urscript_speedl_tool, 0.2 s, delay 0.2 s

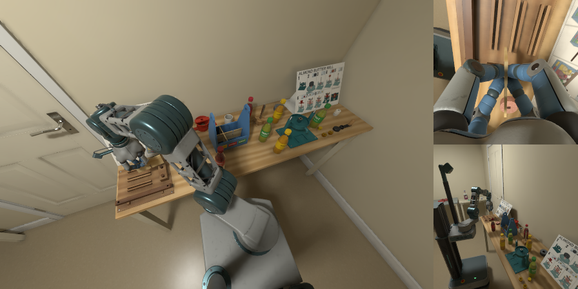R -356 583 334, -1 100 0, 28 0 96, 7, tips 0 -12 157, 13 0 157, 0 13 157, -13 0 156. Base. Camera 733, 0 80 60, 100 0 0

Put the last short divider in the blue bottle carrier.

speedl(in_tool([-0.203, 0.077, -0.087, 0.03, 0.01, -0.36]), a=5)
rq_move(255)
set_thumb([0.000, 0.000, 0.000])
set_index([0.000, 0.000, 0.000])
set_middle([0.000, 0.000, 0.000])
set_ring([0.000, 0.000, 0.000])
set_base([0.000, 0.000, 0.00])
